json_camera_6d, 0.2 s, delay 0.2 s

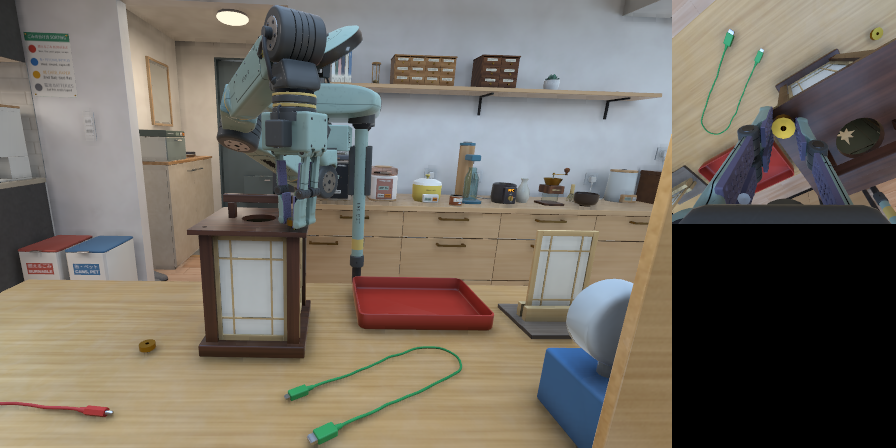R -64 -17 528, -3 97 24, -86 -14 49, 24. Base. Camera 1159, 3 -97 -24
{"arm": {"position": [-0.064, -0.017, 0.528], "rotation": [-0.506, 0.191, -0.841, -0.862, -0.143, 0.486], "gripper": 0.024}, "base": [0.000, 0.000, 0.000]}

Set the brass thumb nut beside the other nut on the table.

{"arm": {"position": [-0.064, -0.017, 0.528], "rotation": [0.425, 0.231, -0.876, -0.905, 0.071, -0.420], "gripper": 0.018}, "base": [0.000, 0.000, 0.000]}
